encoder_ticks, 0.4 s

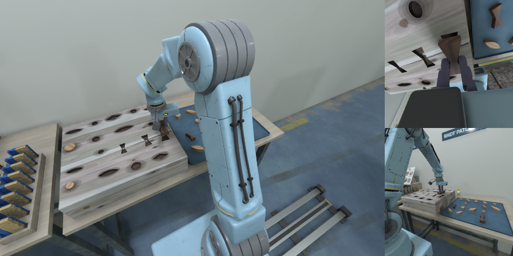R joints 4 21 12 109 -21 59 2, 512 40 152, 1 0 -100, -14 -99 0, 18. Torso joints 400. Base. Camera 13 148 630, 63 -32 -71, -45 -89 0
2098,2282,2184,3287,1806,2720,2074,18,400,0,0,2048

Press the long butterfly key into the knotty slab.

2093,2295,2181,3314,1815,2673,2096,0,400,0,0,2048
